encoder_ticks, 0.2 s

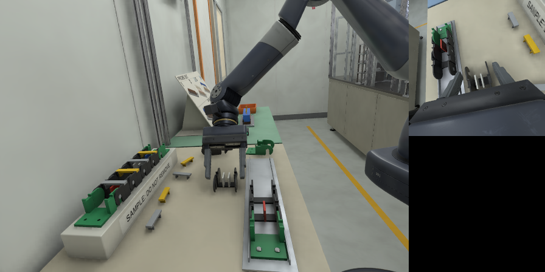R joints 25 51 80 49 65 55, 559 -60 921, 21 65 -73, 95 -30 0, 72. Torso joints 523. Base. Camera 641 442 1179, -8 -95 -30, -99 12 -11
2327,2629,2964,2601,2789,2673,72,523,0,0,2048

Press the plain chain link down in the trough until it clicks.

2317,2578,2987,2595,2802,2700,72,523,0,0,2048
